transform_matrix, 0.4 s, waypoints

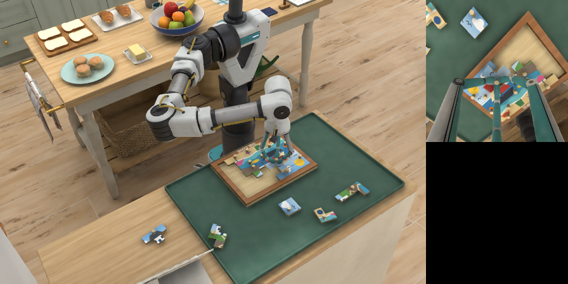R 493 -170 76, 1 0 -100, -97 -25 -1, 7, tips 0 -11 198, 8 5 198, -8 5 198. Base. Camera 1322 -860 1193, -64 35 -69, 53 84 -7
matrix: 0.253 -0.967 0.015 0.493 -0.968 -0.253 -0.001 -0.170 0.005 -0.014 -1.000 0.076; gripper: 0.007; thumb: 0.000 -0.011 0.198; index: 0.008 0.005 0.198; middle: -0.008 0.005 0.198
base: 0.000 0.000 0.000

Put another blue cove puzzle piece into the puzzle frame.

matrix: 0.250 -0.968 0.002 0.472 -0.968 -0.250 -0.002 -0.177 0.002 -0.002 -1.000 0.052; gripper: 0.000; thumb: 0.000 -0.001 0.194; index: -0.004 -0.003 0.192; middle: 0.005 -0.003 0.192
